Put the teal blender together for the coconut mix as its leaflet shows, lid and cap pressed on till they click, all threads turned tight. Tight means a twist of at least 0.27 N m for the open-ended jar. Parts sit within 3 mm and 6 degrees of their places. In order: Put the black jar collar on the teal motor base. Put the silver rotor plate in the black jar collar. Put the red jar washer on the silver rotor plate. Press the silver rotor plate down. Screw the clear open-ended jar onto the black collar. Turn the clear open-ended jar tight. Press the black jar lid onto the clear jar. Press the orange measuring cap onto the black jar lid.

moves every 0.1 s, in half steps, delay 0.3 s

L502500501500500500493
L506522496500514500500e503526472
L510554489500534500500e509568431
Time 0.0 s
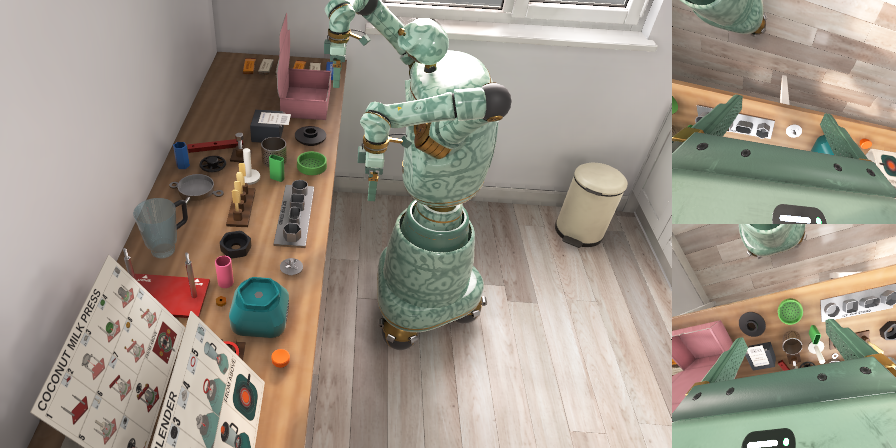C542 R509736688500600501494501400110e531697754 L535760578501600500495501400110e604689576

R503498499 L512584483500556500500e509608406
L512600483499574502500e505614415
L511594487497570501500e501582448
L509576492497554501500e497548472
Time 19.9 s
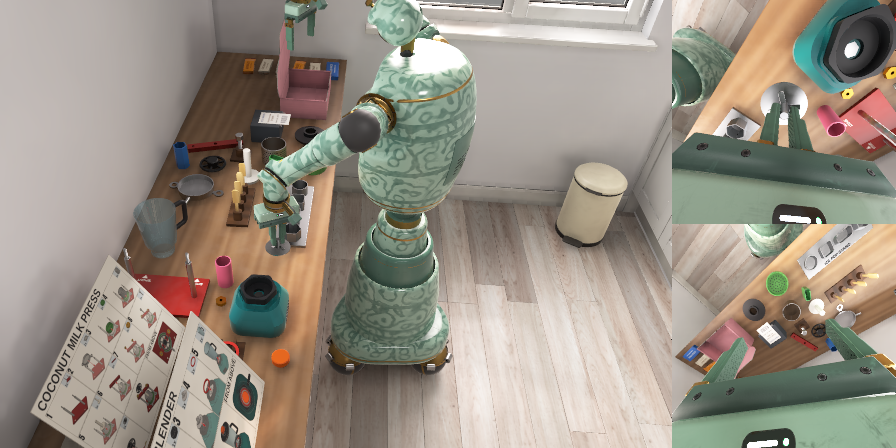C542 R479705685500600501452501412110e536664726 L469782540500600500409500459013e519678521

L489498477
L497498488
hold
L500498498
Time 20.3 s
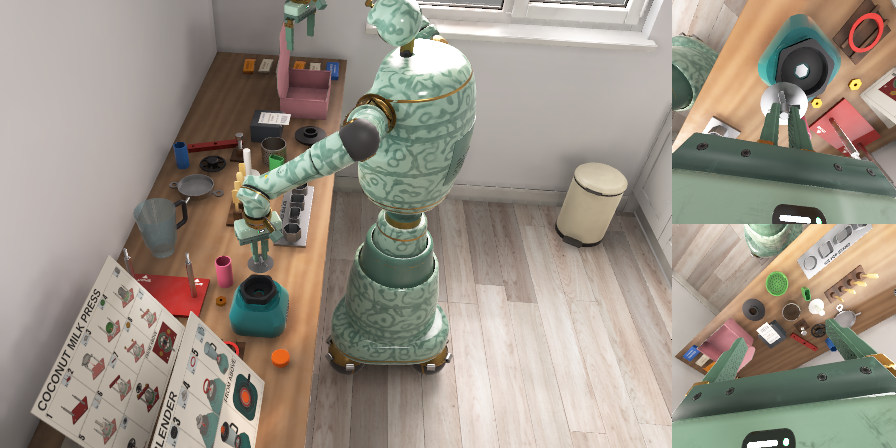C542 R479705684500600501452501412110e536664726 L460780523500600500409500460013e518682519

hold
hold
hold
hold
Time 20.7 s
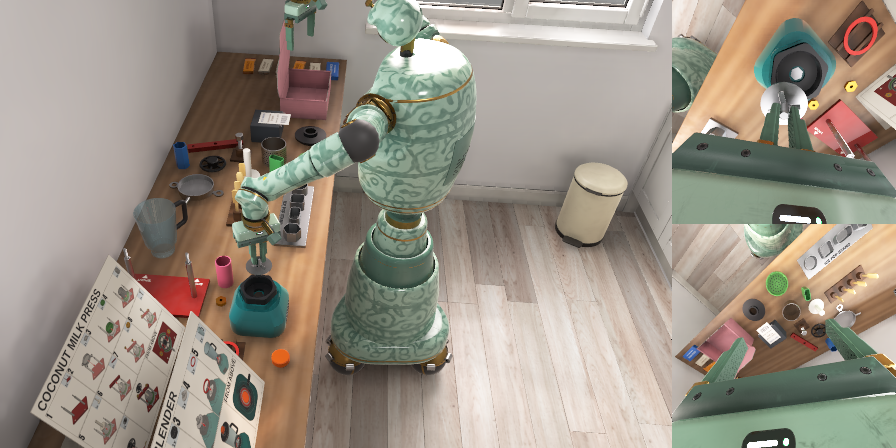C542 R479704684500600501452501412110e536664726 L459780522500600500408500460013e518683519

hold
L500500502
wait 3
L503500488
L503504471
L501510462
L501516462
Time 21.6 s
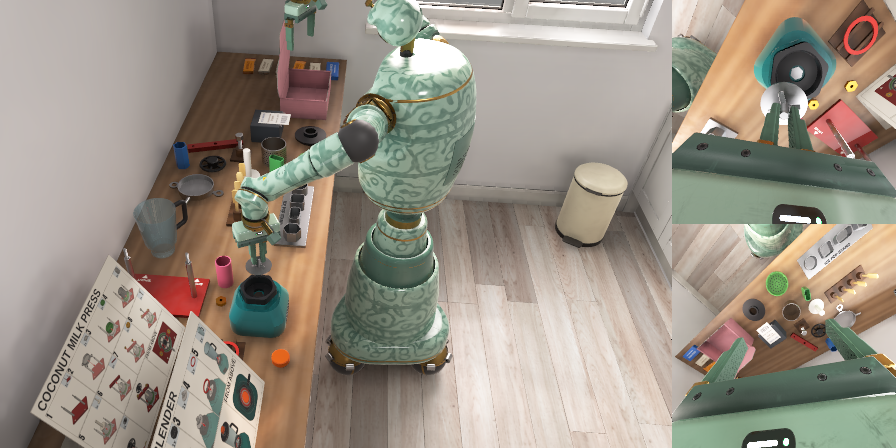C542 R479704684500600501452501412110e536664726 L459780522500600500408500460013e517683519

L500518468
L501520478
L503520490
L502520496
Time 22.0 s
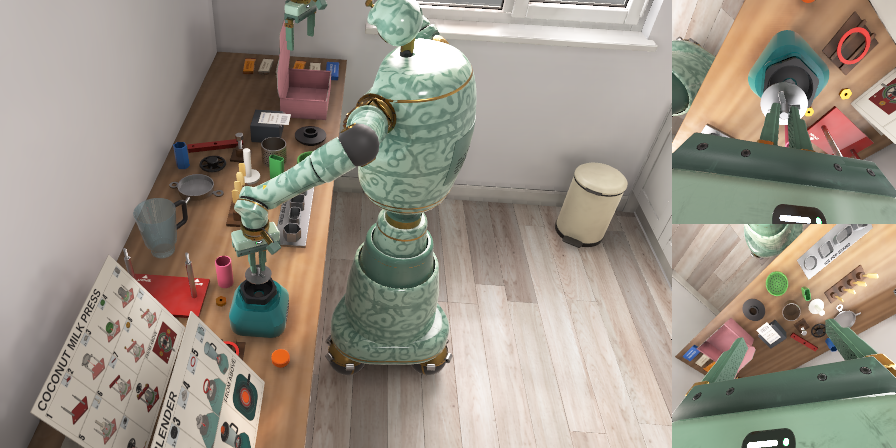C542 R479704684500600501452501412110e536664726 L459783515500600500409500460013e518685518

L500514500
L500506502
hold
hold
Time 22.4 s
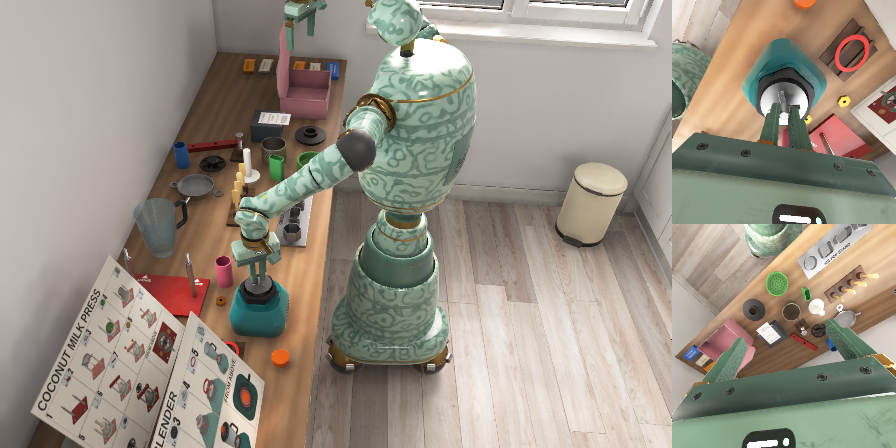C542 R479704684500600501452501412110e536664726 L460787512500600500408500460013e516688517

hold
L500502500
L500506498
L502508498
L502508500
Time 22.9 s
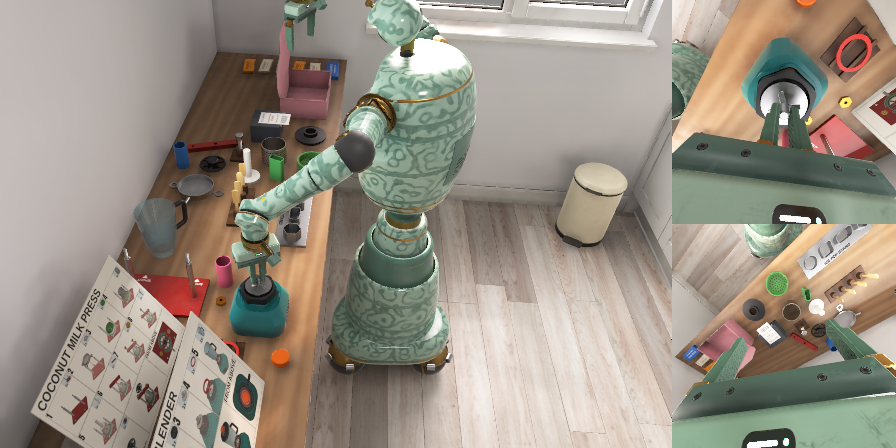C542 R479704684500600501452501412110e536664726 L460788512500600500408500460013e516688517

L500508500
L500508500
L500510500
L502510500
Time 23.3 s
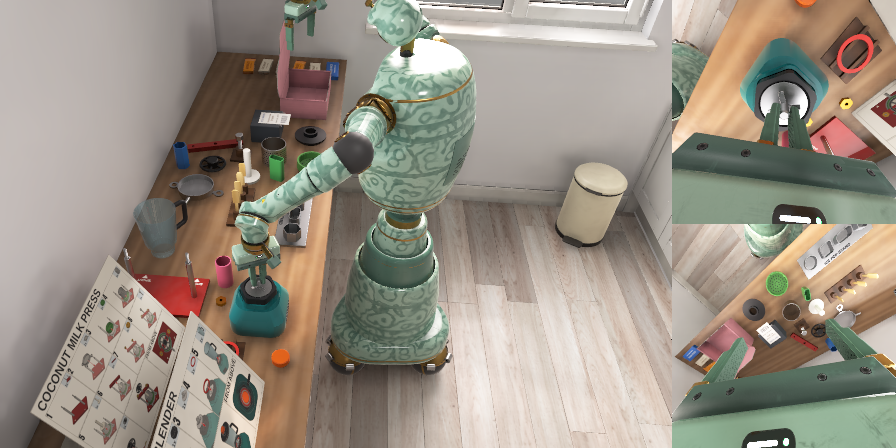C542 R479704684500600501452501412110e536664726 L460790512500600500408500460013e515689517

L502508500
L502508500
L500508500
L500508502
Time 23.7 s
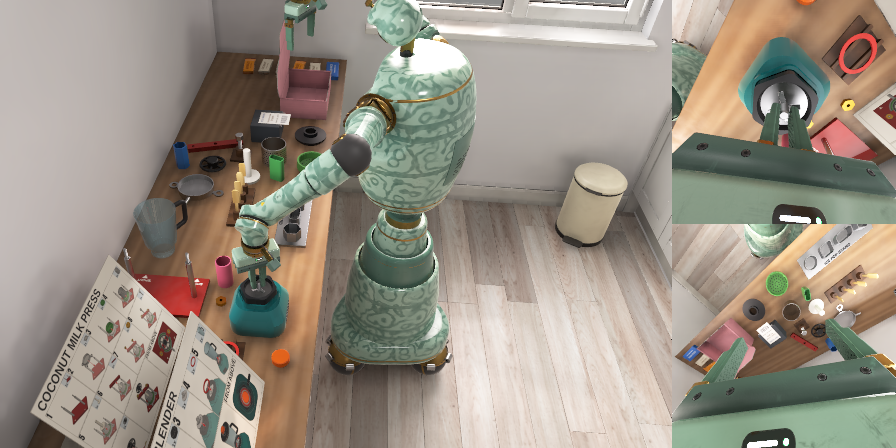C542 R479704684500600501452501412110e536664726 L459793512500600500409500460013e514691516

L500506502
L500498500
hold
L500498500
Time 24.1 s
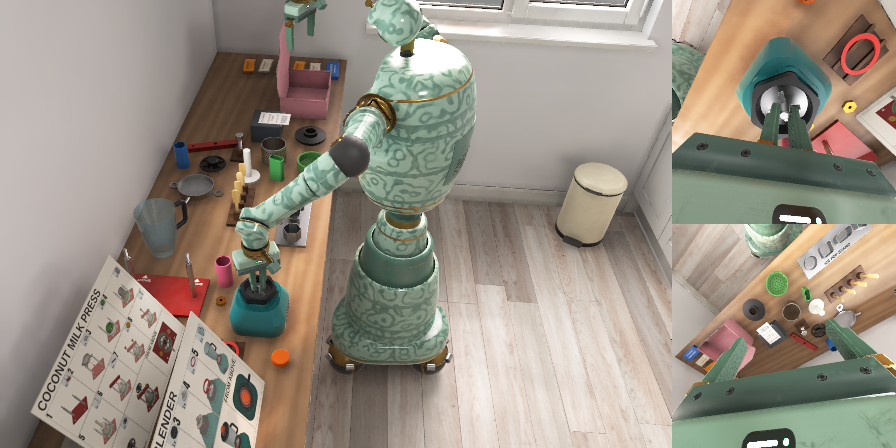C542 R479704684500600501452501412110e536664726 L459795512500600500408500460013e513692516

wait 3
L502498500500500500517
hold
hold
L500500502
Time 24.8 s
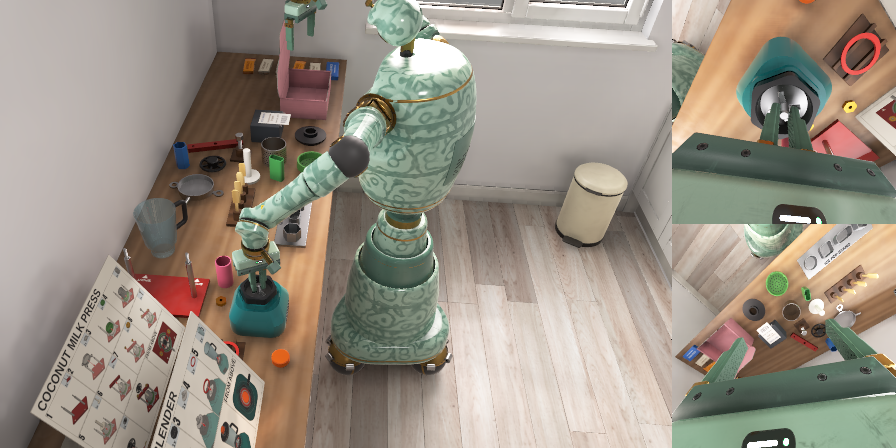C542 R479704684500600501452501412110e536664726 L459795512500600500408500460013e513692516

hold
L500488500
L502468500
L500442498500478500500
L495418495500446500500
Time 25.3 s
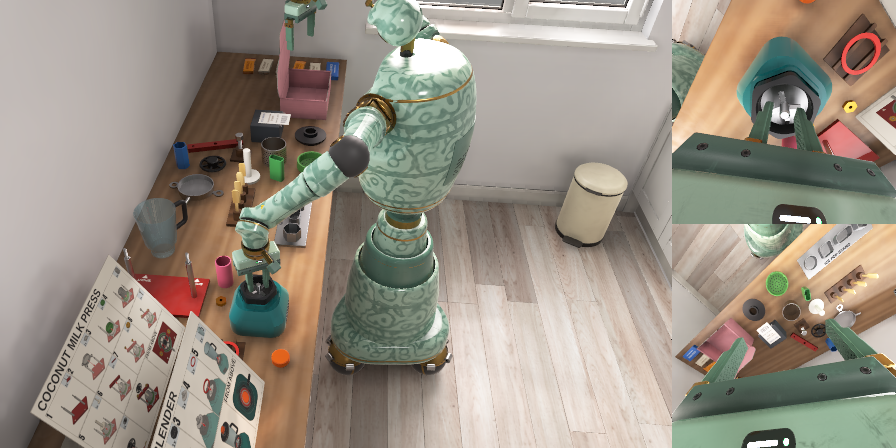C542 R479705684500600501452501412110e536664726 L459795512500600500408500460030e513691516

L486418486500426500500
L475436473500418502500
L465470460502416502500
L464506452502416500500
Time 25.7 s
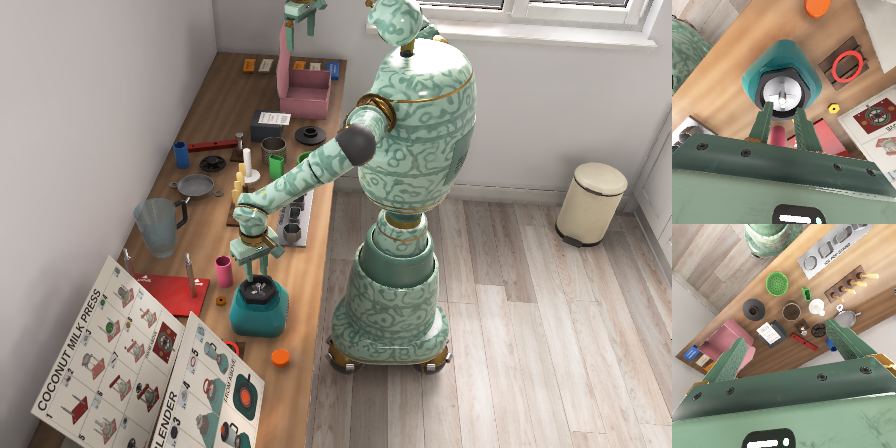C542 R479704684500600501452501412110e536664726 L459781511500600500422500438030e516685518

L466534452500416500500
L471544457500416502500
L477548460500416502500
L481550460500416502500e465548494
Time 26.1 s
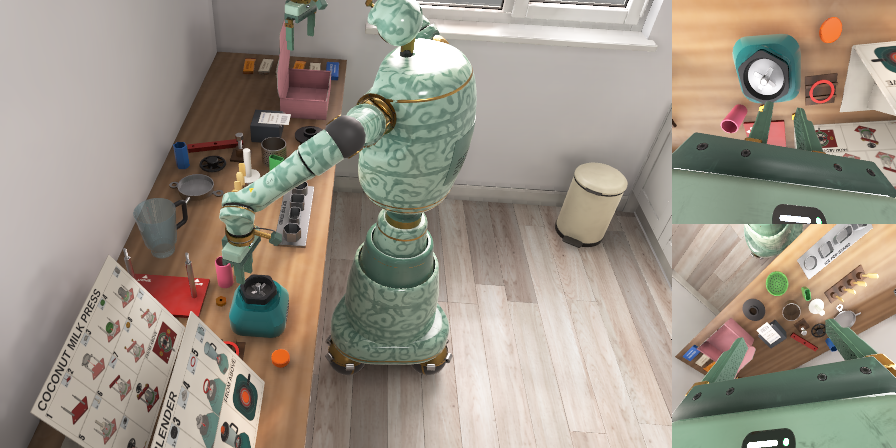C542 R479704684500600501452501412110e536664726 L452777502501600500472501404030e510682521

L483552460498416500500e475556491
L481552462498416500500e473560493
L483554462500416502500
L485558461500416502500
